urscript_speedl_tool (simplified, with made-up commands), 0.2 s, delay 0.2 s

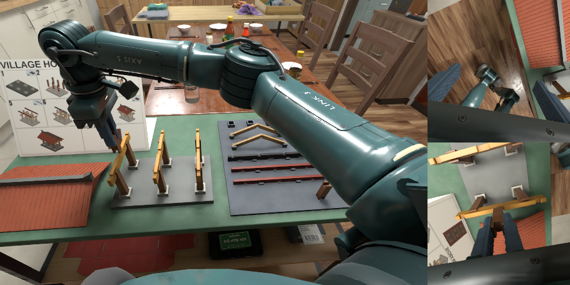R -240 319 357, 0 100 0, 7 0 -100, 15. L -447 219 124, -1 100 0, 48 0 88, 110. Base. Head -26 43. Camera 497, 0 68 73, 100 0 0

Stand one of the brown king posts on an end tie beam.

right: speedl(in_tool([0.000, 0.001, 0.033, 0.00, 0.00, 0.00]), a=5)
right: rq_move(254)
left: speedl(in_tool([0.000, 0.000, 0.000, 0.00, 0.00, 0.00]), a=5)
left: rq_move(0)
set_base([0.000, 0.000, 0.00])
set_head([0.00, 0.00])
